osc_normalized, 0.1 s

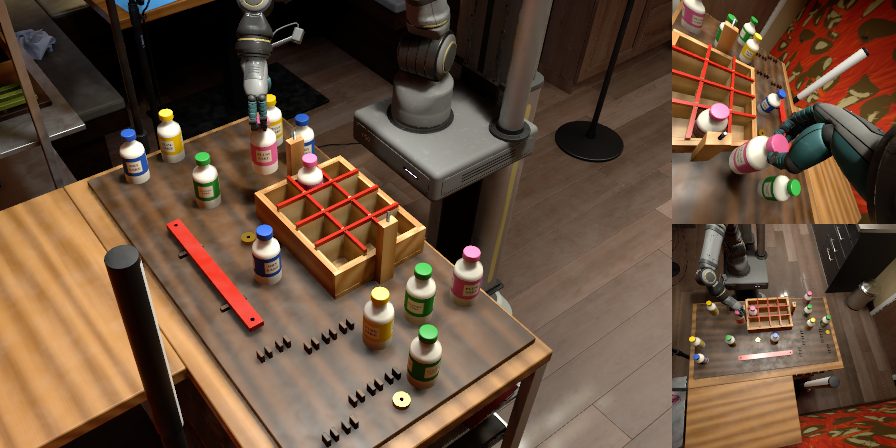R 463 1 211, 0 -1 -100, 63 78 -1, 20, tips 12 22 104, 20 56 105, 5 55 105. Base. Camera 992 979 977, -43 -59 -68, -81 58 0

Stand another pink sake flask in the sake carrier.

[0.007, 0.090, 0.016, 0.002, -0.006, 0.047, 0.85, 0.000, 0.000, 0.000, 0.000, 0.000, 0.000, 0.000, 0.000, 0.000, 0.000, 0.000, 0.000]
